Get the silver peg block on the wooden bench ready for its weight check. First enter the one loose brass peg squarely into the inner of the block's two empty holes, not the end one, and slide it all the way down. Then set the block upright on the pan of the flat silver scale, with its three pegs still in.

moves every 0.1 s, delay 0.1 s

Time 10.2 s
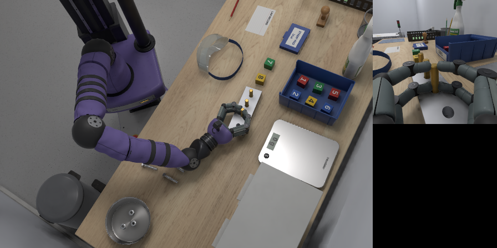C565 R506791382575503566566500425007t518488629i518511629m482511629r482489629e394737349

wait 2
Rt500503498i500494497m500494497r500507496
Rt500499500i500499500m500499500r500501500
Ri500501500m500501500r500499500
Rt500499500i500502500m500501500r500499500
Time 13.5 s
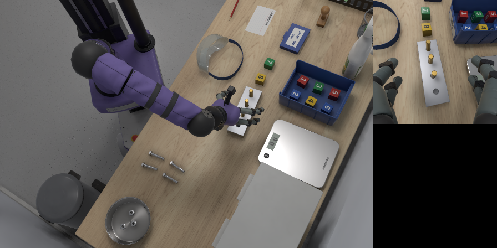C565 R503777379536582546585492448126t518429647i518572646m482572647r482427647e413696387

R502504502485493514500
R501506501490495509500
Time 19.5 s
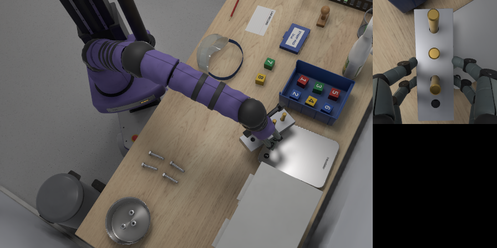C565 R524783356521597512544501410053t518466646i518535646m482534646r482466646e440713390

R529499484498537497500
R529501487498537496500
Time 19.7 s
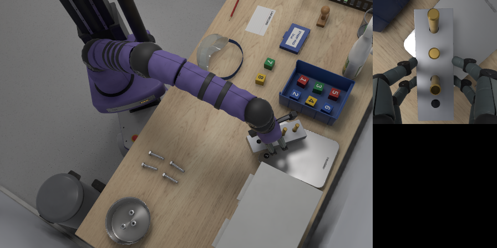C565 R531783352523597504517500401053t518466646i518535646m482534646r482466646e445718392

R526503489498537494500
R525506492499534493500
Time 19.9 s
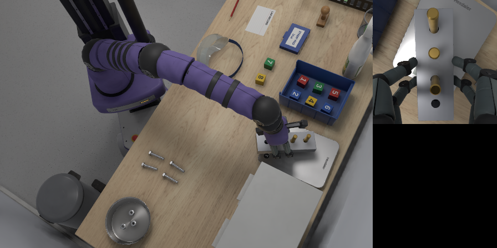C565 R537785348526596495488498401053t518466646i518535646m482534646r482466646e450722394

R522509495500526493500
R519512496500518495500
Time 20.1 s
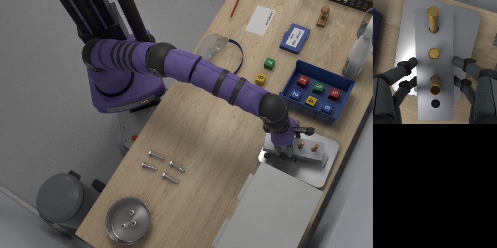C565 R542787346528595488464499407053t518466646i518535646m482534646r482466646e453726395

R513511498499509497500
R507509499
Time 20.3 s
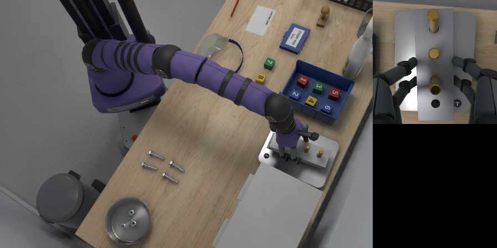C565 R546791345529594485454500411053t518466646i518535646m482534646r482466646e456730396

R503506500
R501504500
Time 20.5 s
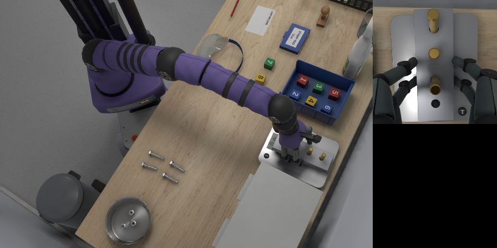C565 R548794345530594484453500412053t518466646i518535646m482534646r482466646e456732396

hold
hold
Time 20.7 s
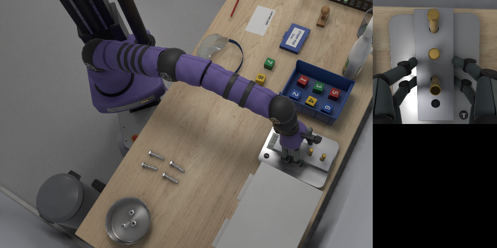C565 R548794345530594484453500412053t518466646i518535646m482535646r482466646e456732396

R499497500
hold
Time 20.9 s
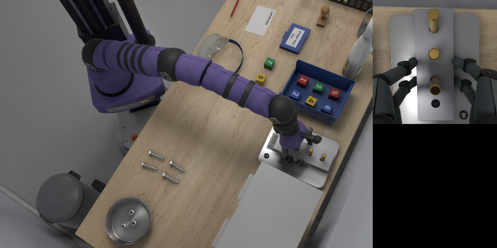C565 R548794345530594484453500412053t518466646i518535646m482534646r482466646e456732396

hold
hold
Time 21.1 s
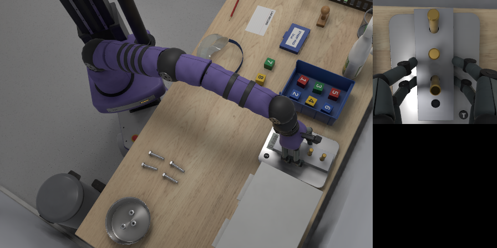C565 R548794345530594484453500412053t518466646i518535646m482534646r482466646e456732396

hold
hold
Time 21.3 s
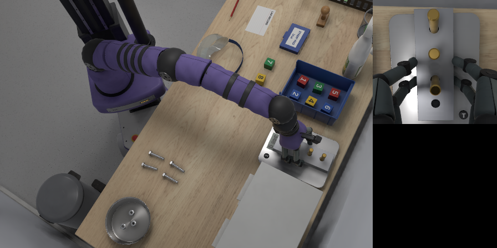C565 R548794345530594484453500411053t518466646i518535646m482534646r482466646e456732396

hold
hold
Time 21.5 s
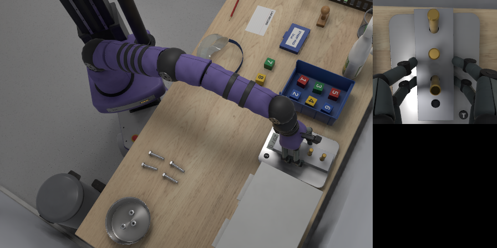C565 R548794345530594484453500411053t518466646i518535646m482534646r482466646e456732396

R500500500t500527492i500461486m500461486r500538487
R500501500t500508498i500487498m500488498r500512498
